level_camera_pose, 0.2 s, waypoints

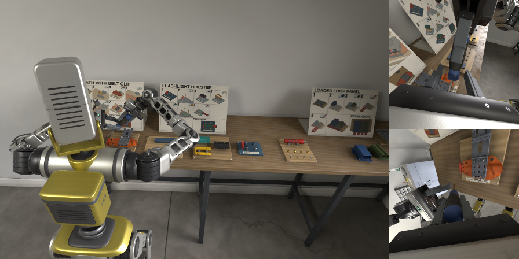R -340 720 1015, -70 71 -9, 70 71 10, 29. L -371 742 1010, 82 49 28, 25 13 -96, 50. Base. Camera 916, 2 60 80, 100 -4 0
R415680504430571491570571510029 L407686503582549528525513404050 B500500500

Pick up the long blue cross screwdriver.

R415680504430571491570571509020 L406685502582549528525513404050
